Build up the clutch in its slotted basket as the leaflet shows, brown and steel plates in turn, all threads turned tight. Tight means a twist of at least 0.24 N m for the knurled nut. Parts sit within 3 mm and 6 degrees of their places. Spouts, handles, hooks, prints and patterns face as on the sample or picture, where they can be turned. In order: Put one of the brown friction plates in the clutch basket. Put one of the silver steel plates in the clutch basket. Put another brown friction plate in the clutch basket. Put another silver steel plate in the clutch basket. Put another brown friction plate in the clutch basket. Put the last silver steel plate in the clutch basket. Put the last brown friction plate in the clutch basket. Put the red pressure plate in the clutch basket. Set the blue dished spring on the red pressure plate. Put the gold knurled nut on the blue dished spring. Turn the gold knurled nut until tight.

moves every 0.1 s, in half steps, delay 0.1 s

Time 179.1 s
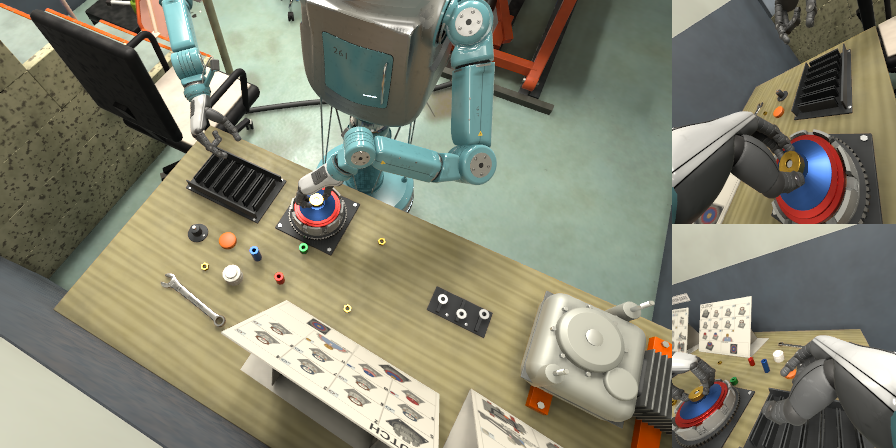C563 R428700407570562464454500411028t515517624i515576625m506543574e390659516 L483719379500600500596500527028t517477624i525435625m506434625e576692387

L500500500500540500500
L500500500500526500500
hold
hold
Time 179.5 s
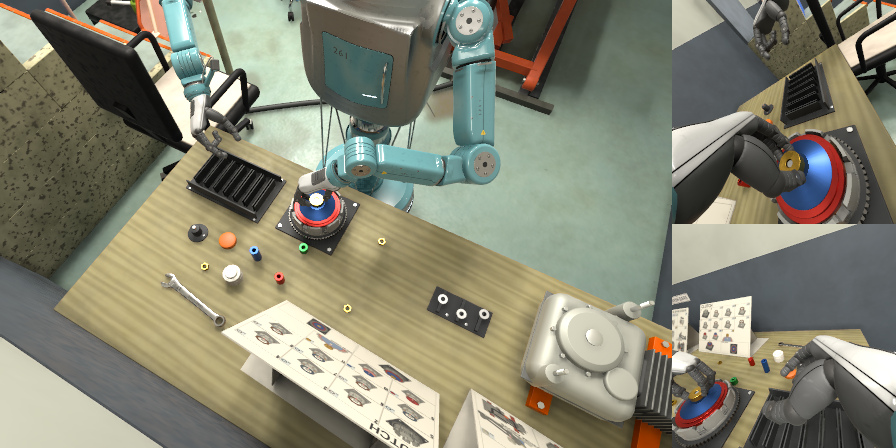C563 R428700407570562464454500411028t515517624i515576625m506543574e390659516 L483719379500600500600500505028t520477624i524434625m505435625e576689385

Lt498469489i498516494m500514494
Lt499489498i499506499m500505499
Lt500501500i500499500m500499500
Lt500501500i500499500m500499500
Lt499501500i500499500m500498500
Lt499502500i500498500m500498500
Lt499504500i500494500m500494500
Lt497509500i500489500m500489500
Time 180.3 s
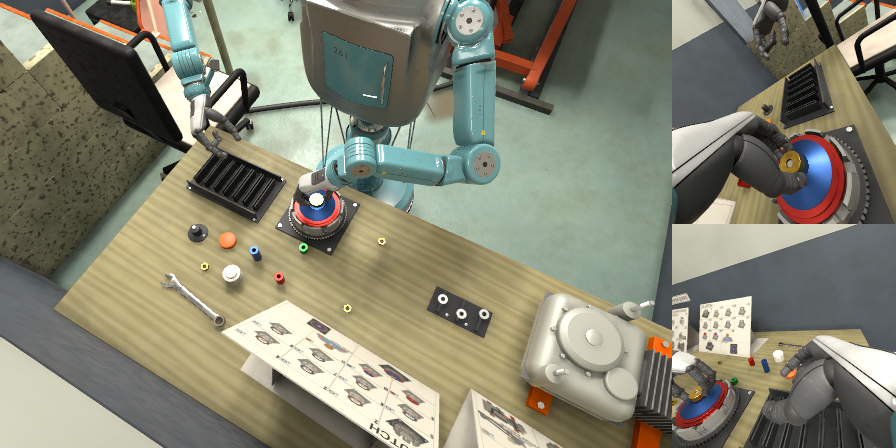C563 R428700407570562464454500411028t515517624i515576625m506543574e390659516 L483719379500600500600500505034t520480624i524431626m505432625e576689385

Lt496505500i500491500m501491500
Li500495500
Lt498499500m501498500
Lt499499500
